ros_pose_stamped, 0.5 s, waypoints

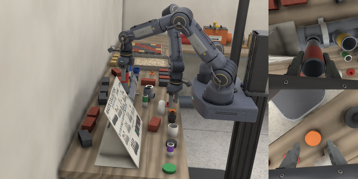R 280 6 65, 1 -1 -100, 50 87 0, 55. L 559 83 232, 1 0 -100, -26 -97 0, 39. Base. Camera 415 1753 859, 5 -92 -38, -100 -7 5
right_pose: {position: {x: 0.2799, y: 0.0061, z: 0.0652}, orientation: {x: 0.257, y: 0.966, z: -0.002, w: 0.004}}
right_gripper: {position: 0.0554}
left_pose: {position: {x: 0.5592, y: 0.0829, z: 0.2322}, orientation: {x: 0.991, y: -0.131, z: 0.003, w: 0.000}}
left_gripper: {position: 0.0389}
base: {forward: 0.0000, left: 0.0000, turn_left: 0.000}

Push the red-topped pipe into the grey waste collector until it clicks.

right_pose: {position: {x: 0.2802, y: 0.0048, z: 0.0191}, orientation: {x: 0.258, y: 0.966, z: -0.002, w: 0.004}}
left_pose: {position: {x: 0.5599, y: 0.0834, z: 0.1980}, orientation: {x: 0.991, y: -0.131, z: 0.003, w: 0.000}}
left_gripper: {position: 0.0293}
base: {forward: 0.0002, left: 0.0000, turn_left: 0.000}
